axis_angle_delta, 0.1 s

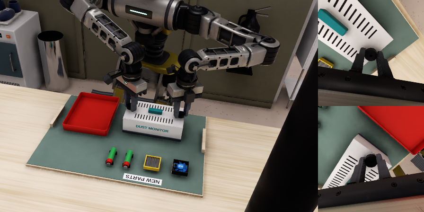R 406 126 937, 0 0 -100, -41 -91 0, 25. L 358 302 939, 1 0 -100, -71 70 -1, 27. Camera 1172 513 1614, -74 -27 -62, -40 91 8

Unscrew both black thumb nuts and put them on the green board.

right position: 0.0 0.1 -0.1; rotation: 0.00 0.00 1.00 28.9; gripper: 1.4
left position: 0.0 0.1 -0.2; rotation: -0.02 0.00 1.00 29.5; gripper: 1.4
